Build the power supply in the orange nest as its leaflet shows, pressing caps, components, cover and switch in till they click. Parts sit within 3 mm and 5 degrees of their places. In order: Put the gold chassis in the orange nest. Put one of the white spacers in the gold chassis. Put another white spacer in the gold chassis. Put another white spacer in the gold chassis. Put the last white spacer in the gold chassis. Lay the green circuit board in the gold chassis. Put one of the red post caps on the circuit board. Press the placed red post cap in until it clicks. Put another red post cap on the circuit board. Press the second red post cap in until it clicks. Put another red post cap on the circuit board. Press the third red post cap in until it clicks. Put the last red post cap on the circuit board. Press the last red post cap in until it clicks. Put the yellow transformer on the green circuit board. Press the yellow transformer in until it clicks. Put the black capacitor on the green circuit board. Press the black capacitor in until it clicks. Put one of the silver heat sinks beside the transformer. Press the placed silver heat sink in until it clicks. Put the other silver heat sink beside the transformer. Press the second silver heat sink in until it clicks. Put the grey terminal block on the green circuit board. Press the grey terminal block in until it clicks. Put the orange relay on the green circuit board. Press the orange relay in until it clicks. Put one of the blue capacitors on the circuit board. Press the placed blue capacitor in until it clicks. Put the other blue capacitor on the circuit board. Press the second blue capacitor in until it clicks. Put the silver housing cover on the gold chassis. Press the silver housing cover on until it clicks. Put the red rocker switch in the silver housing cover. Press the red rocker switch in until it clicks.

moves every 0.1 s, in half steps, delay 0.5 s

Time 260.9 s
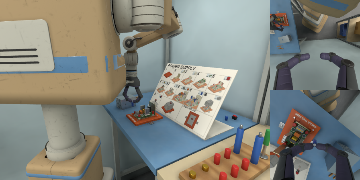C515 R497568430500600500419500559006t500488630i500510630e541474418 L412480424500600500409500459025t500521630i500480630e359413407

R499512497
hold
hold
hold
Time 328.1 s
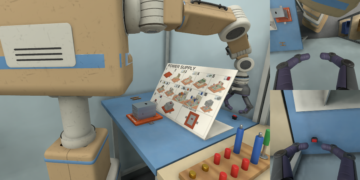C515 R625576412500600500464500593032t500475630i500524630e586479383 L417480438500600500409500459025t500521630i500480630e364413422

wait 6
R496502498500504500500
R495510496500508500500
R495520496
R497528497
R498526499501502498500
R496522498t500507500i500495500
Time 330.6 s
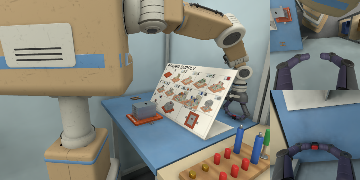C515 R625585412500600500468500595018t500482629i500516630e584484386 L417480438500600500409500459025t500521630i500480630e364413422

R497496497
hold
hold
hold
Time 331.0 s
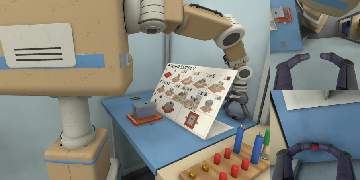C515 R625586412500600500468500595016t500482629i500515630e584484386 L417480438500600500409500459025t500521630i500480630e364413422

R497498497
hold
hold
R497490497
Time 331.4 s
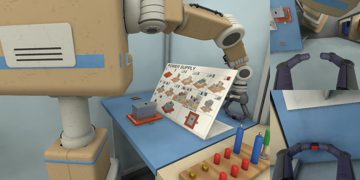C515 R625586412500600500468500595016t500483629i500515630e584484386 L417480438500600500409500459025t500521630i500480630e364413422

R497482497500498500500
R496472498500496500500
R495462502500494500500
R488446512500484500500
R481428525500472500500
R474414537500462500500
R466408544500454500500
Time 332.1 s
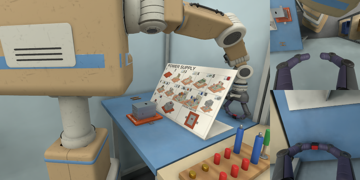C515 R625583412500600500467500594016t500483629i500515630e585483385 L417480438500600500409500459025t500521630i500480630e364413422

R459408550498446499500
R455406555498440499500
R451406560497436501500
R447410560499432502500
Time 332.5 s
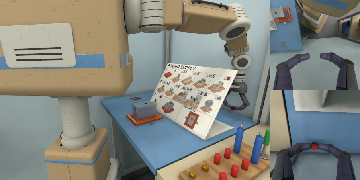C515 R622569417500600501450500586016t500483629i500515630e586475382 L417480438500600500409500459025t500521630i500480630e364413422

R441418562500430500500
R438420561500428500500
R436422560498428499500
R431424560498426499500
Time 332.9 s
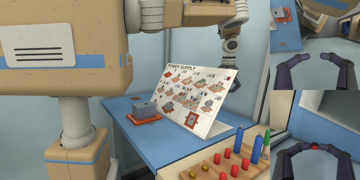C515 R614550429501600500418500558016t500483629i500515630e585467386 L417480438500600500409500459025t500521630i500480630e364413422

R424430561499424502500t500504499i500492496
R421438558499424502500
R413442557500422500500
R408448554500422500500e441456547
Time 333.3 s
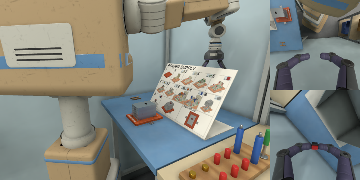C515 R602534443501600500400501509016t500483629i500515630e580456395 L417480438500600500409500459025t500521630i500480630e364413422

R402458548500424500500e442460541
R397466539499424502500e447468534
R391480528499426502500e457478525
R386494517502428501500e468484519
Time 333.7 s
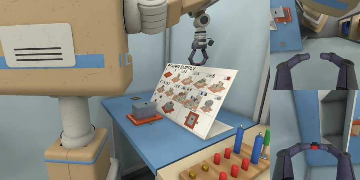C515 R586520456501600500411501454016t500482630i500515630e570445405 L417480438500600500409500459025t500521630i500480630e364413422

R386512502502430501500e480492511
R391524485499432502500
R397540466499434502500
R407550452501438503500
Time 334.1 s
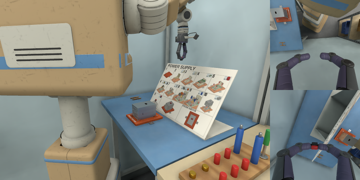C515 R565514466501600499449500414016t500482630i500515630e560438412 L417480438500600500409500459025t500521630i500480630e364413422

R418558442501444503500
R427564432499448502500
R438566426499456502500
R446566421499464502500e506524511
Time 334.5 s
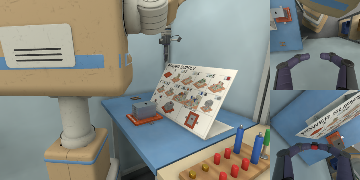C515 R542519464501600500498500400016t500482630i500515630e557437413 L417480438500600500409500459025t500521630i500480630e365413422

R452568417499478502500e502526516
R459570416
R465572412e502554527
R471572414e498566530
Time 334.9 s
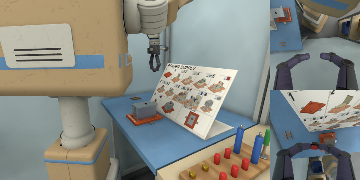C515 R526533451501600500536500407016t500482630i500515630e559441415 L417480438500600500409500459025t500521630i500480630e365413422

R479566426e492564529
R486558444
R492544468
R497530486
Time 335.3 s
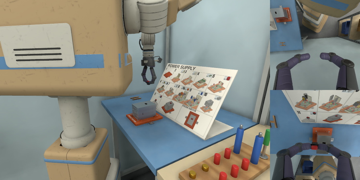C515 R517548434501600500545500411016t500482630i500515630e559449419 L417480438500600500409500459025t500521630i500480630e365413422

R500514496
R499504497
hold
hold
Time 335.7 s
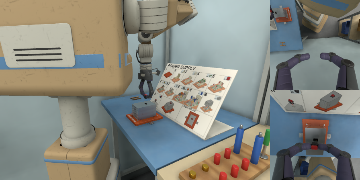C515 R514561422500600500544500410016t500482630i500515630e557460425 L417480438500600500409500459025t500521630i500480630e365413422

hold
hold
R500496500
R499496502
